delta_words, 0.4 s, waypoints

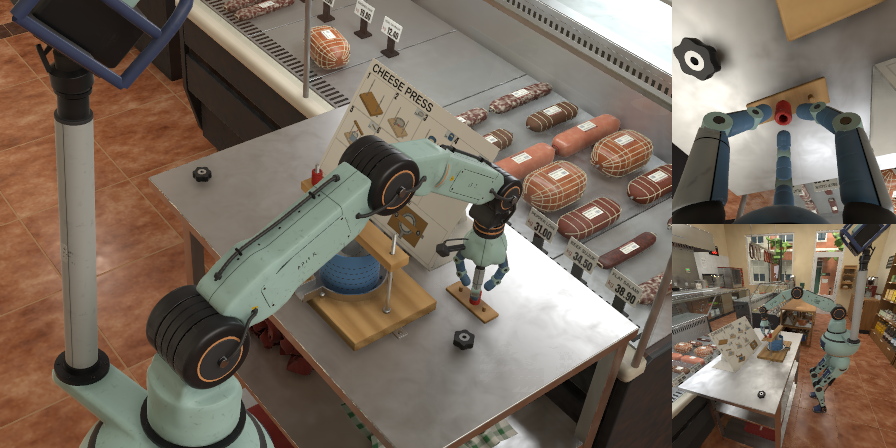R 344 1335 1391, 0 100 -1, 24 1 97, 33, tips 0 -24 146, 22 12 147, -21 12 147. Base. Camera 1388, 3 65 76, 100 -4 0

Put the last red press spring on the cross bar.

R down 14 tipaway 0t500500500i500500500m500500500
